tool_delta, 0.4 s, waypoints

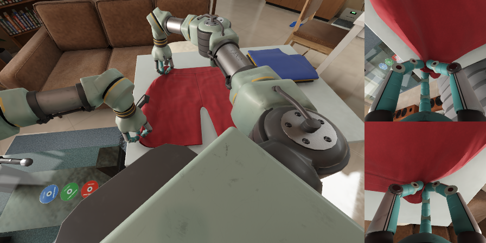R -105 500 651, -3 100 0, -98 -3 20, 2, tips 0 -12 145, 5 5 143, -5 5 142. L -168 487 265, 0 100 0, 100 0 3, 5, tips 0 11 144, 9 -5 144, -9 -5 144. Base. Head -41 56. Camera 531, -1 83 56, 100 1 0

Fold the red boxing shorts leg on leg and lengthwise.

R499494472491502493498t500511494i490493493m510492493 L502511452501500500495t500489495i487508492m513507492 B500499500 E502500
